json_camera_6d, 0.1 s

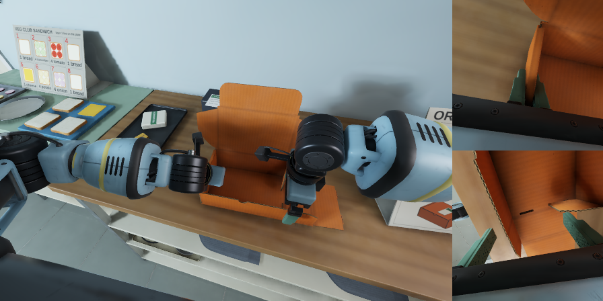R 155 113 469, 3 60 80, 23 -78 58, 110. L -48 68 579, 13 11 99, 98 17 -14, 9. Base. Camera 491, 0 -70 -71
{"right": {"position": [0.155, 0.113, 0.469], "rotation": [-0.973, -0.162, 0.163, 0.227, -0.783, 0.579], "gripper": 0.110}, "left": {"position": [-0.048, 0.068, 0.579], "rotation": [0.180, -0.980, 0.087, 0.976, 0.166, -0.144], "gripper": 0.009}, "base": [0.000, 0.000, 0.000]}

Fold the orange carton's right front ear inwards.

{"right": {"position": [0.155, 0.112, 0.471], "rotation": [-0.973, -0.162, 0.164, 0.228, -0.782, 0.580], "gripper": 0.110}, "left": {"position": [-0.050, 0.082, 0.594], "rotation": [0.189, -0.981, 0.049, 0.977, 0.183, -0.113], "gripper": 0.024}, "base": [0.000, 0.000, 0.000]}
